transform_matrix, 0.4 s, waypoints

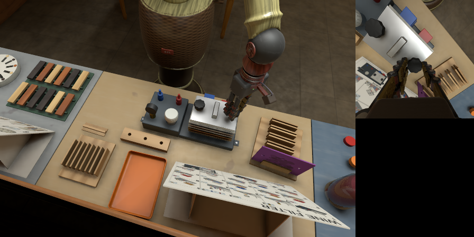R 553 339 164, 0 0 -100, -70 71 0, 36. Base. Camera 983 227 785, -49 -10 -87, -23 97 2
matrix: -0.711 -0.704 0.000 0.553 -0.704 0.711 0.000 0.339 0.000 0.000 -1.000 0.164; gripper: 0.036
base: 0.000 0.000 0.000

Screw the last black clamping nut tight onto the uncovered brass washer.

matrix: -0.710 -0.704 -0.005 0.553 -0.704 0.710 -0.001 0.338 0.004 0.003 -1.000 0.164; gripper: 0.046
